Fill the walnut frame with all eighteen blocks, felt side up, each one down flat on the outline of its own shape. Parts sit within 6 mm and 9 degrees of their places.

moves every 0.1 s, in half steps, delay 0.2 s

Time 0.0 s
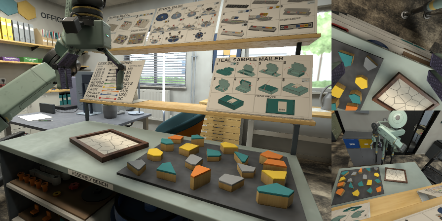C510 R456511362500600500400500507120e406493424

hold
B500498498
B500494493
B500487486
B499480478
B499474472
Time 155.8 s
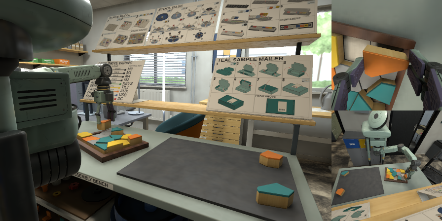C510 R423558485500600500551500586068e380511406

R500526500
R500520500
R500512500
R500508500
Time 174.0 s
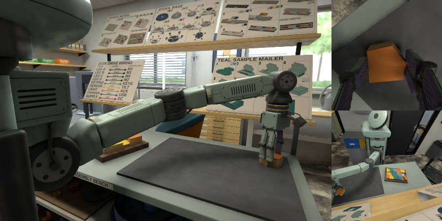C510 R593567404501600500413501450058e504524400

R494466502500498500500
R479444508500494500500
R461430516500490500500
R435438526500484500500
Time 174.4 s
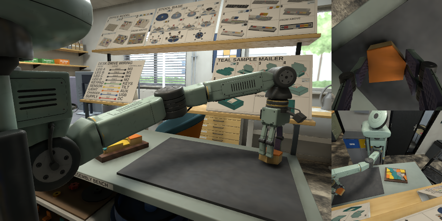C510 R592562404501600500414501449057e504523400

R414458532501480502500
R403478537499476502500
R399490539498472501500
R397498539498470501500
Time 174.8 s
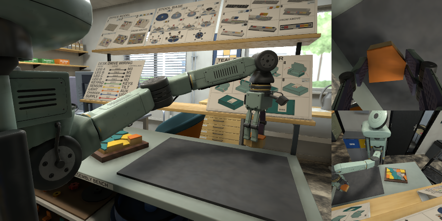C510 R577551410501600501421501439057e492516409

R399500539499468502500
R397502539499466502500
R397502539499464502500
R395500540498464501500
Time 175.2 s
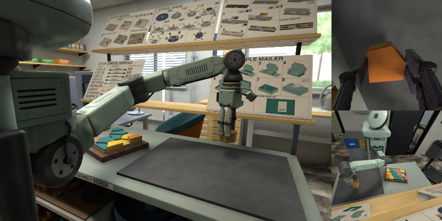C510 R555550418501600501437501423057e470514422

R399500539498466501500e402506521
R399500539499466502500
R397502539499466502500
R397500539498466501500
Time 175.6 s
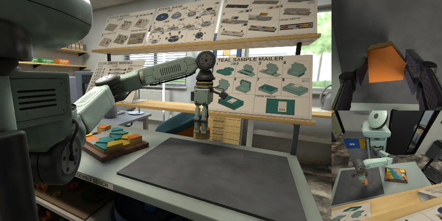C510 R533550426501600501459501409057e448514428

R397500539498466501500
R397500541499466502500
R399500539499466502500
R401500538501466502500
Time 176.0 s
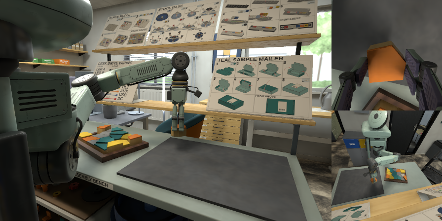C510 R511550435501600500483500401057e427515429

R399500539500466500500e409490469
R401500538500468500500e413478459
R397500539500466500500e418484458
R399498539500466500500
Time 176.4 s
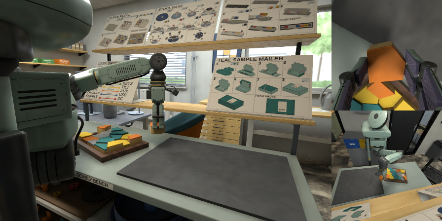C510 R489550443501600500508500400057e407515424

R397498541499466502500
R399500540499466502500
R399500539501466502500
R397500539501466502500
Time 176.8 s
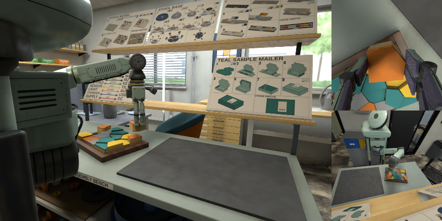C510 R467550452500600500533500406057e390514415

R399500539500468500500
R399500539500470500500
R401500538501472502500
R401502538501476502500
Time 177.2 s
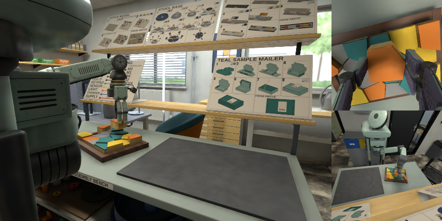C510 R445550460501600500555499417057e379515407

R403504537501480502500
R414506532500484500500
R434510524500490500500e486496481
R457514517501494502500e490488482
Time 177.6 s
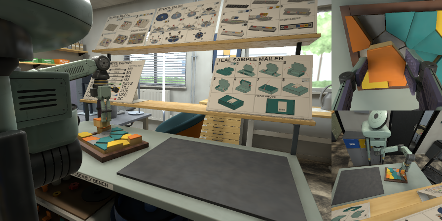C510 R423551468500600500569499427057e372516400

R478516509e494490485
R490514503e498492492
R498508501e499498498
hold
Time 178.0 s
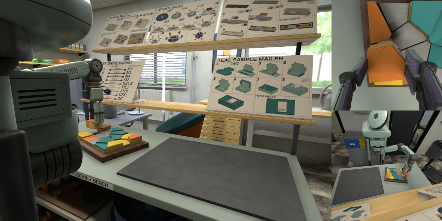C510 R415554471500600500572500430057e369515397

hold
hold
R500502500502498499500
R499506498502496499500
R499518498
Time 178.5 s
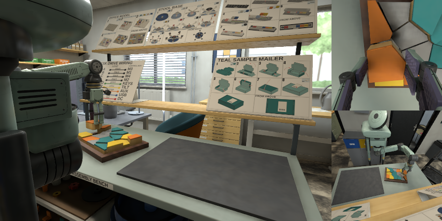C510 R415554471500600500572500430057e369515397

R500528500
R501534502
R498534501
R498530499
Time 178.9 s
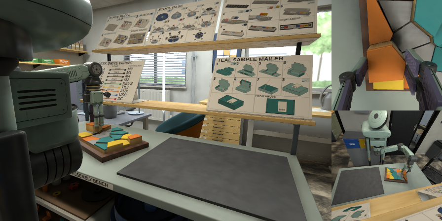C510 R415558471500600501573500431057e368517396

R500526500
R500518500
R500510500
R500504500
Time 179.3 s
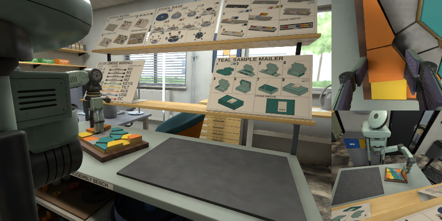C510 R415565471500600501573500431057e367520396

hold
hold
R500502500500500500510
R500502500500500500505
hold
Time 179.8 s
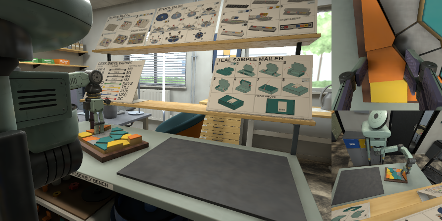C510 R415566471500600501573500431057e367520396

hold
R500490500
R500474500
R500448500
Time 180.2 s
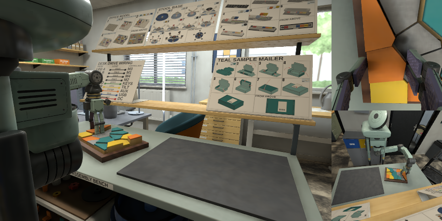C510 R415566471500600501573501431062e367521396

R502420499
R506400500500500500540
R513390500500500500540
R525398499500500500540
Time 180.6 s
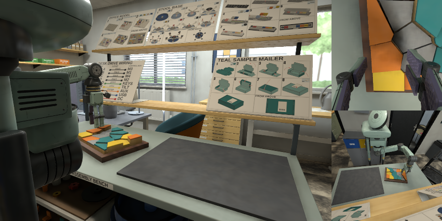C510 R415556471500600501573500431062e368516396

R537414499498500501540e540468523
R552444501498500501540e540482530
R565480501500500500539
R560504499
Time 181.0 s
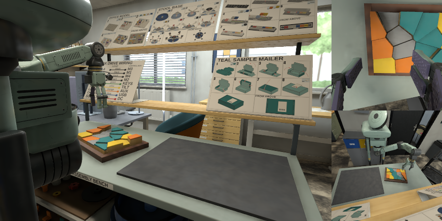C510 R420534471500600500573500431082e376506399

R539516499
R519516501
R506510500
hold
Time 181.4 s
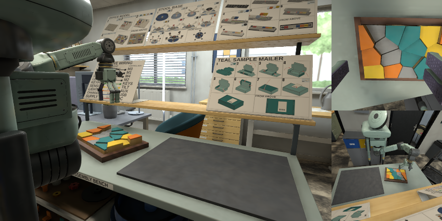C510 R432532471500600500573500432116e381505403

R500500500
hold
hold
hold
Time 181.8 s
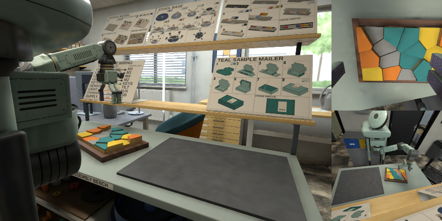C510 R433534471500600500573500432120e381505404

hold
hold
hold
hold
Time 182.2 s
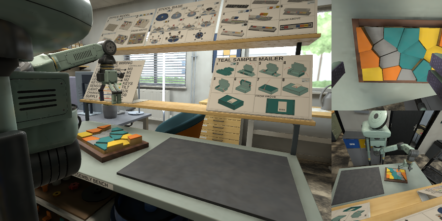C510 R433534471500600500573500431120e381505404

hold
